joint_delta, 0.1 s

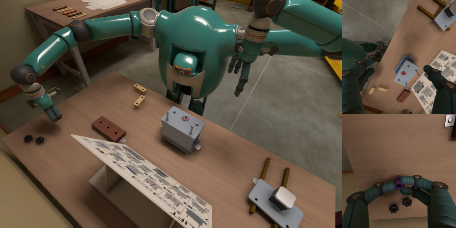R joints 77 69 -72 55 -84 81 108, 554 -490 56, 1 1 -100, 27 96 1, 8, tips 0 -15 129, 12 11 131, -12 9 130. L joints 109 82 -57 122 -56 105 84, 317 223 333, 0 0 -100, 98 21 0, 107, tips 0 63 145, 12 -62 146, -12 -62 146. Torso joints 475. Base. Camera 845 155 682, -63 -19 -75, -34 94 6

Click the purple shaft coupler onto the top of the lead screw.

R519532485632503506537492t500504499i500496498m500497498 L497499498499498499499501t500501500i500500500m500500500 B500500500
